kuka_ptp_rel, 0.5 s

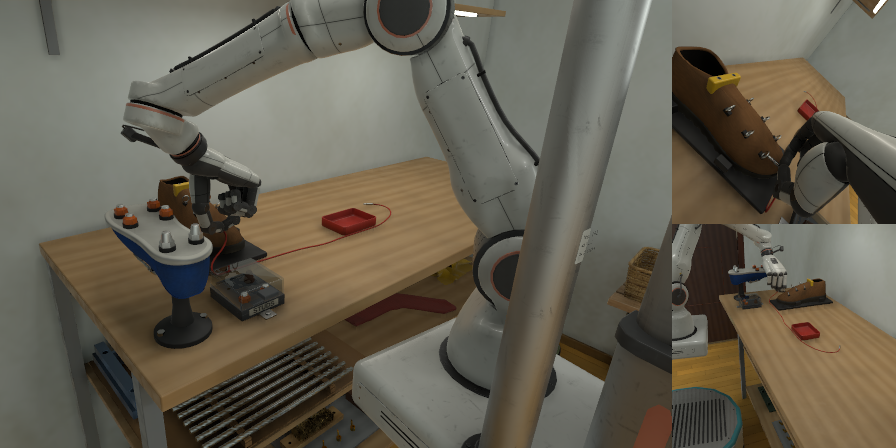R joints -38 24 93 -64 96 91, 564 226 74, -2 -1 -100, 32 -95 0, 0, tips 25 57 154, 26 75 157, 10 64 92, -14 60 81, -31 59 74. Torso joints 390. Base. Camera -251 546 445, 75 -55 -37, -58 -82 4

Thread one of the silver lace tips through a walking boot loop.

PTP_REL {A1 0.79, A2 2.38, A3 -3.77, A4 -0.04, A5 1.84, A6 -2.24}
